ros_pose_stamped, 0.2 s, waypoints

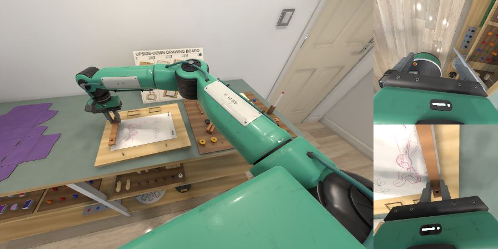R 663 117 66, -1 0 -100, 15 99 -1, 23. L 200 603 44, 0 -1 -100, 98 -19 0, 110. Base. Head -23 46. Camera 127 -29 487, 64 -28 -72, -39 -92 0
right_pose: {position: {x: 0.6630, y: 0.1174, z: 0.0663}, orientation: {x: -0.077, y: -0.997, z: 0.002, w: 0.003}}
right_gripper: {position: 0.0229}
left_pose: {position: {x: 0.1996, y: 0.6028, z: 0.0436}, orientation: {x: 0.771, y: 0.637, z: -0.004, w: 0.005}}
left_gripper: {position: 0.1100}
base: {forward: 0.0000, left: 0.0000, turn_left: 0.000}
head: {pan: -0.404, tilt: 0.797}

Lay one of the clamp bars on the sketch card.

right_pose: {position: {x: 0.6624, y: 0.1169, z: 0.0611}, orientation: {x: -0.078, y: -0.997, z: 0.002, w: 0.003}}
right_gripper: {position: 0.0000}
left_pose: {position: {x: 0.1997, y: 0.6028, z: 0.0436}, orientation: {x: 0.771, y: 0.637, z: -0.004, w: 0.005}}
